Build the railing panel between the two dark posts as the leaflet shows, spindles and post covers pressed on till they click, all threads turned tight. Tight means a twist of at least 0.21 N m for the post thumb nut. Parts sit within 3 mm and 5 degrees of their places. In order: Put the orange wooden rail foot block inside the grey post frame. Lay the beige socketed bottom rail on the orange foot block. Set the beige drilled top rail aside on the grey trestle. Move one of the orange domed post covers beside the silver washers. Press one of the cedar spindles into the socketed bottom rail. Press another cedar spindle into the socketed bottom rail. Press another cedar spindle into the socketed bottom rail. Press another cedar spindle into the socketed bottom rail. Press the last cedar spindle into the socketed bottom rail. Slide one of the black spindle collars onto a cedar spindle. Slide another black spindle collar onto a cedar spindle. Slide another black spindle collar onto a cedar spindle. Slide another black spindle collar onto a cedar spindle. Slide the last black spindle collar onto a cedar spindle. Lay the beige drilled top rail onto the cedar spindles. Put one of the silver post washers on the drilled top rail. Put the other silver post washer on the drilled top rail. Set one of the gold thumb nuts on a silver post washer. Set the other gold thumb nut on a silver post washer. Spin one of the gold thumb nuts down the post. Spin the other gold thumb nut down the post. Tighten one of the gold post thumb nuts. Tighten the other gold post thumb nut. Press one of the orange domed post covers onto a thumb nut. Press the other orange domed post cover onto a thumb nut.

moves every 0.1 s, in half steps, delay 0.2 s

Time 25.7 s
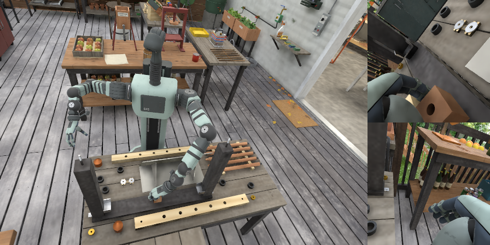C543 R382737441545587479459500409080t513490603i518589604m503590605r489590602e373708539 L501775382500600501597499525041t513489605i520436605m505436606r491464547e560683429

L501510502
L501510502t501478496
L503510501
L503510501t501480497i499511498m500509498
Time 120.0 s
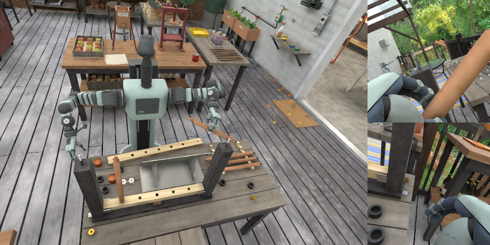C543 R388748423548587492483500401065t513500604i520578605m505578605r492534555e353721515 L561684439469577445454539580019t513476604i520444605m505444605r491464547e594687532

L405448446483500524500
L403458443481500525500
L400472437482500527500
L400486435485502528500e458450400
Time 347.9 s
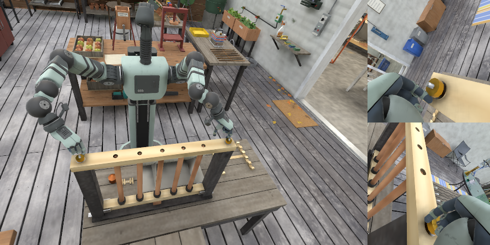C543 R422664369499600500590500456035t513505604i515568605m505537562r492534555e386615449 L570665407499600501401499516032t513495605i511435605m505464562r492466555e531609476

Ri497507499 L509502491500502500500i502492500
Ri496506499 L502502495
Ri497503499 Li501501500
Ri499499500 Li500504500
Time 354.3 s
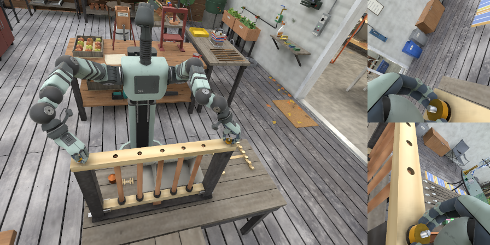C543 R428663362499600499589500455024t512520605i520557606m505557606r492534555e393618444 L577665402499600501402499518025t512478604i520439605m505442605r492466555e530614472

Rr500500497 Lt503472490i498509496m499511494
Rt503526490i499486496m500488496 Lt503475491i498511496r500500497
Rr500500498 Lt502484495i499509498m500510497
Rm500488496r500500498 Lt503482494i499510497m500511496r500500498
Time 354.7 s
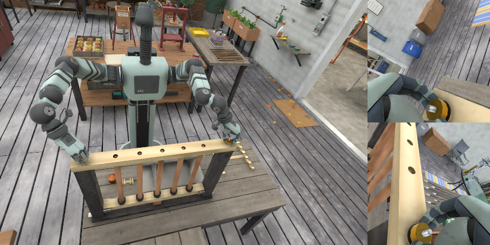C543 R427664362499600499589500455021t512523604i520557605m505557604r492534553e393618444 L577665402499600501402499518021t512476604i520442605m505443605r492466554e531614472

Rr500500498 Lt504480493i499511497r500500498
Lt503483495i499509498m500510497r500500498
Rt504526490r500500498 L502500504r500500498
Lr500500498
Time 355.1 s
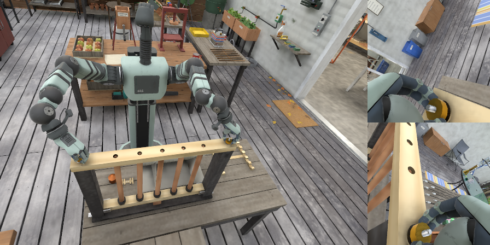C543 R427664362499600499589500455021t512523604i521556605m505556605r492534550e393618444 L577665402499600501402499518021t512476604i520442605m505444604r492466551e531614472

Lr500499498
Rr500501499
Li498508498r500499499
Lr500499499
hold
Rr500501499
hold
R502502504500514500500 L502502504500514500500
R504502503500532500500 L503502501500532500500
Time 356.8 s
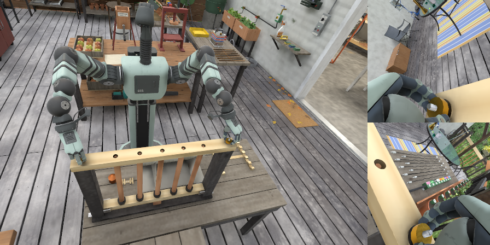C543 R428664362499600499550499413020t509523604i520555605m505556605r492536547e391612450 L578665403500600501427499568019t518476604i519441605m504447604r492464546e544604486

R503502501502518499500 L496500497500520500500
R503502501502516499500 L496500497500520500500
R503502501500518500500t511527489 L496500497500520500500t492476490m501508497
R504502503500518500500 L495500498500518500500
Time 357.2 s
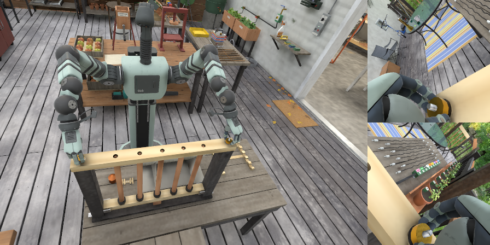C543 R428664362499600500533500405020t509523604i520555605m505556605r492536547e393610450 L578665403500600501441499581018t518476604i519441605m504448604r492464546e548603491

R503502501500516500500 L495500498500518500500t490476490m501507497
R503502501500516500500 L495500498500518500500
R498500501500496500500 L498500501500496500500
hold
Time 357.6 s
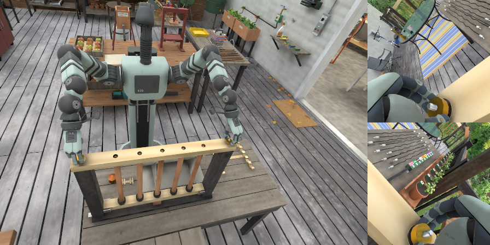C543 R428664362499600499521500402020t509523604i520555605m505556605r492536547e394610450 L578665403500600501451499587019t517476604i518441605m504448604r492464546e551603493

Rt512527489i497486495 Lt491476490i500515496
R501500502
hold
R501500502500508500500 Lt495485495i500509498m501505498
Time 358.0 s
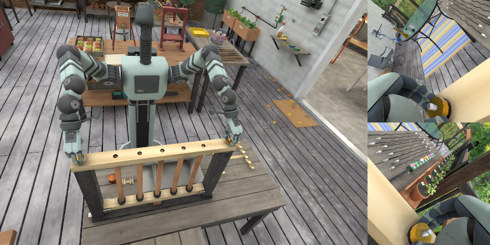C543 R427664362499600499525500403021t511523604i520556605m505556605r492536547e394610451 L578665403501600501447499585019t515476604i519441605m504447604r492464546e550603492

R499502503500526500500 L498498501t499497500i500502500m500501500
R499502503500542500500 L498496501t501500500i500499500m500499500
R499500503500548500500 Lt501500500
R499502503500550500500 Lt500500499i500499500m500499500
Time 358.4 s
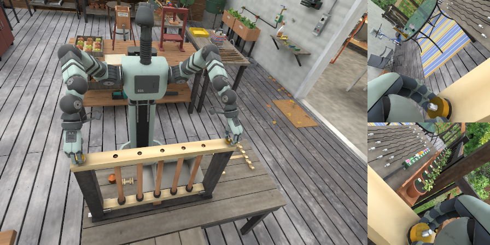C543 R427664362499600499514499401021t512523604i519556605m505556605r492536547e395609451 L578665403500600501447499585021t514477604i519440605m504447605r492464546e550603492

R499502503501550502500 L498498501t499500500m500499500
R499500503501544502500 Lt499503500i499496500m500496500
R497500504500530500500 Lt498509500i500491500m500489500r500501504
R497500504500516500500 Lt498511500i500493500m501487500
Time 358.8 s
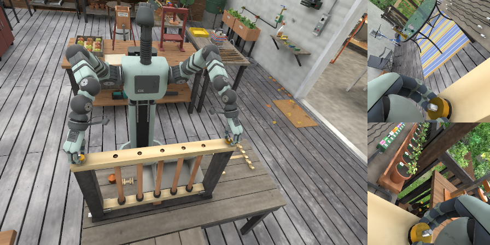C543 R428664362499600500480499402020t510523604i520556605m505557605r492536547e404608449 L578665403500600501448499585024t515479604i519439605m504445605r492464546e550603493

R497498504500492500500 L497498504t498507500i501496500m501492500r500501504
Lt499502500i501501500m501498500r500501505
Rt514527489
Li500503500r500501504
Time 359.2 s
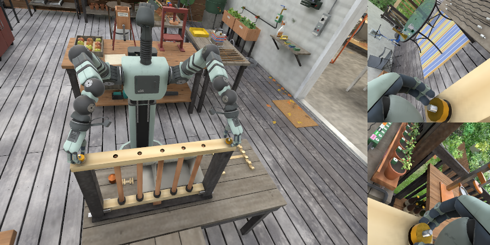C543 R428664362499600500477499403020t509523604i520556605m505557605r492536547e407607449 L578665402500600501448499585043t513488604i519431605m505433605r492465551e550603493

R499500503 Li500502500
R499500503500510500500
R499498503500522500500
R499498503500532500500
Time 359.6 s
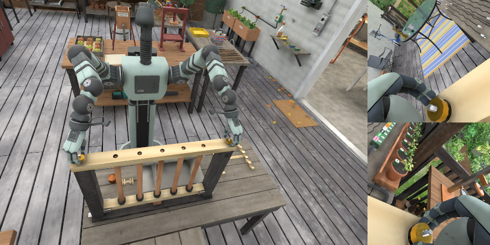C543 R428664362499600500477499403020t510523604i520556605m505557605r492536547e406607449 L578665403500600501448499585040t513487604i520434605m505434605r492466555e550603493

R499498503500536500500
R499498503500492500500t515527489i498485495
hold
hold
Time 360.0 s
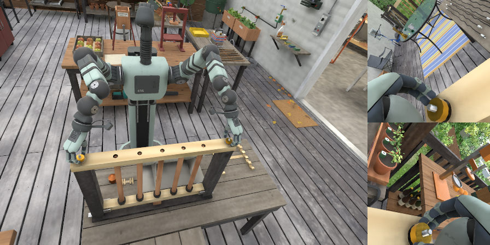C543 R428664362499600500460499408020t509523604i520556605m505557605r492536547e412608448 L578665403500600501448499585040t513487604i520434605m505434605r492466555e550603493

hold
Ri497484494m499490496
Rt508518494i497490497m500494498 L504498503t500502500i500498500m500498500
Rt502504499i499498499m500498499 L501490502
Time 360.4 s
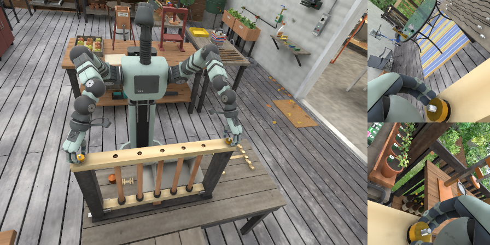C543 R427664362499600500470500405020t512523604i521556605m505556605r492536547e408608449 L578665403500600501448499585040t513487604i520434605m505434605r492466555e550603493

Rt500499500i500501500m501500500 L497480504
Rm500501500 L498468510
Rt502500500i500501500 L496458520
Rt502500500i500501500m500501500 L492456537
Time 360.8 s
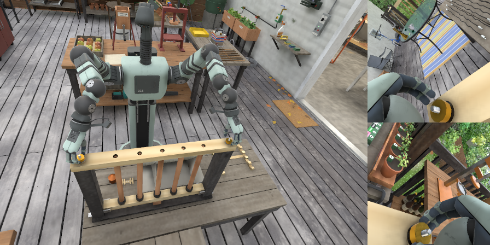C543 R427664362499600500469500405024t511521604i521557605m505557605r492536547e408608449 L578663403500600501448499585043t513489604i520432605m505432605r492466555e550603493

R500496504t502497500i500504500m500504500 L484462554
Rt502493500i500507500m500508500r500499503 L483472566
R499492503t502489500i500509500m500512500r500498505 L482482569
R497482504t500493500m500507500r500499507 L485488556
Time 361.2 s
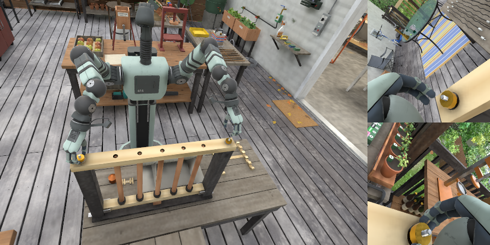C543 R427664362499600500469500405028t512519604i521560605m505559605r492536547e409608449 L576654411501600501448499585044t513489604i520432605m505432605r492466555e548598500

R496470511i499504500r500499505 L488494539
R493460528r500500504 L493498523
R488458548499498498500 L497498512
R480466574500498496500
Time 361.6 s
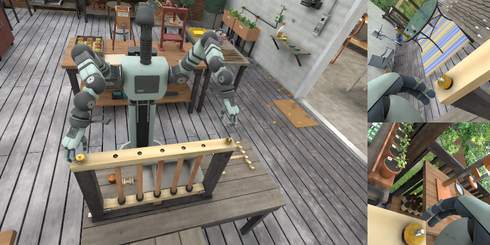C543 R427659363499600500469500405044t513511604i520567605m505568605r492534554e409606450 L573653421501600501448499585044t513489604i520432605m505432605r492466555e548594511

R472486589500496491500
R468516594500494482500
R467544583498492474500
R466572568499490470500
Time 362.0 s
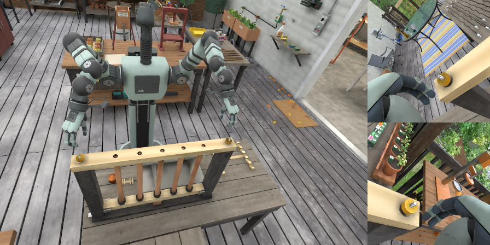C543 R424654376502600499470500405045t513510604i520568605m505568605r492534555e398600460 L573653422500600501448499585044t513489604i520432605m505432605r492466555e549594513

R469594555499488470500e364594513
R470606548498488472500e366636499
R467606543497492475500e380666501
R462604545496494478500e400680518
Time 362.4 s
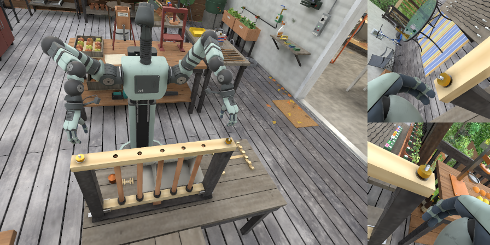C543 R416670391524597499479504402045t513510604i520568605m505568605r492534555e370611468 L573652422500600501448499585044t513489604i520432605m505432605r492466555e549594512

R460596551495494480500e423684538
R461586557494496483500e447676559
R457578559493498486500e467660578
R456568561492498488500e483638597
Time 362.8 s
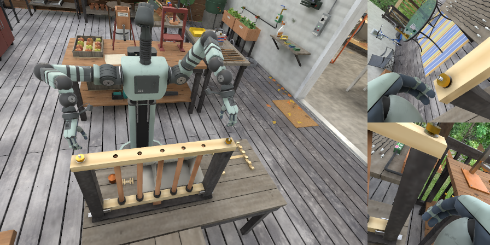C543 R409691400539592497484503401045t513510604i520568605m505568605r492534555e348648472 L573652422500600501448499585044t513489604i520432605m505432605r492466555e549594512

R448562567493500490500e499618612
R445556574496502491500e509596624
R443548579496502493500e518568629
R441538584498504496500e526542625
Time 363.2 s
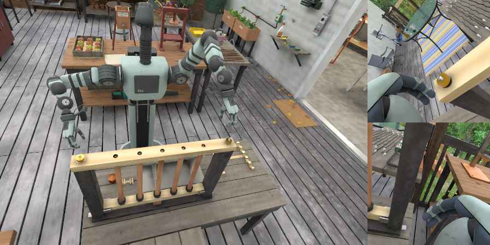C543 R399705413547588492486499401045t513510604i520568605m505568605r492534555e344678491 L573652422500600501448499585044t513489604i520432605m505432605r492466555e549594512

R445528580e525516610
R461516561503502501500e518498578
R475508539e509488547
R488502517
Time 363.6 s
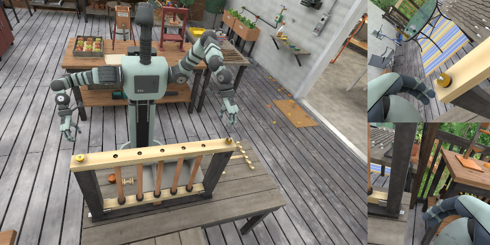C543 R387713429549587491484499401045t513510604i520568605m505568605r492534555e349688518 L573652422500600501448499585044t513489604i520432605m505432605r492466555e549594512

hold
hold
hold
B500498500
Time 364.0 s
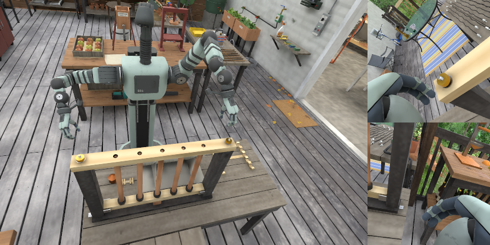C543 R385714432549587491484499401045t513510604i520568605m505568605r492534555e351687524 L573652422500600501448499585044t513489604i520432605m505432605r492466555e549594512

B500489500
B500475500
B500461500
L483494497501500497500 B500452499
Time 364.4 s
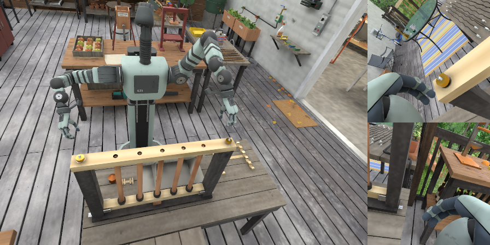C543 R384713432548587491483499401045t513510604i520568605m505568605r492534555e349687524 L572653422500600501448499585044t513489604i520432605m505432605r492466555e547594512

B500449499
R496502502500500500500 B500453499
B500464500
R512494505 L514504506 B500479500
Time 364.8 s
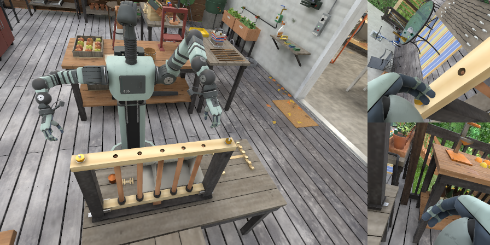C543 R365714427549587491483500401045t513510604i520568605m505568605r492534555e331687519 L553652416501600502448499586044t513489604i520432605m505432605r492466555e529594506

hold
hold
hold
hold
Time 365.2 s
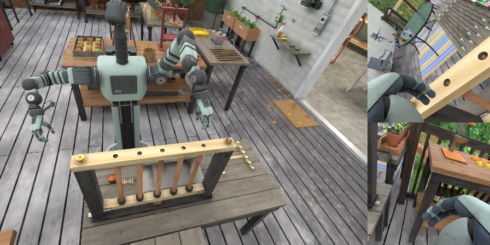C543 R355714425549587491483500401045t513510604i520568605m505568605r492534555e321687516 L543652414501600502448499585044t513489604i520432605m505432605r492466555e519594504

hold
hold
hold
hold
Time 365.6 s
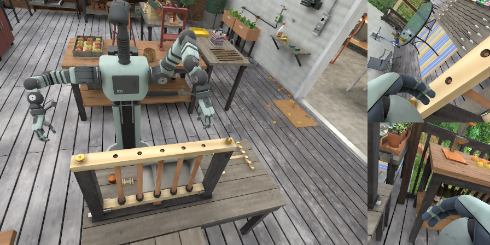C543 R356714425548587491483500401045t513510604i520568605m505568605r492534555e322687517 L544652414501600502448499585044t513489604i520432605m505432605r492466555e519594504

hold
L490510503501504502500t500503500i500497500m500497500
L470524503504508503500t500507500i500494500m500493500
L446546504504516505500t500510500i500491500m500490500
